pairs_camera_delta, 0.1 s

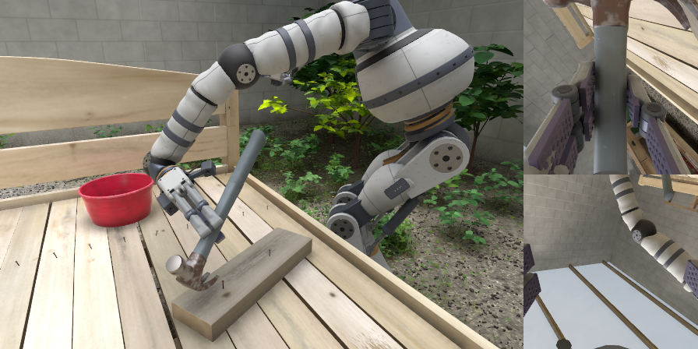R 13 -329 1169, -41 38 -83, 90 34 -28, 120. L -88 96 615, 59 52 -63, 28 59 75, 26. Camera 470, -1 -94 -33

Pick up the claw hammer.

R: position x=+0 y=+0 z=+0 rotation rx=-0.1 ry=+0.0 rz=+0.0 | L: position x=+8 y=+9 z=-6 rotation rx=-0.4 ry=+0.0 rz=+0.2 grip=-26
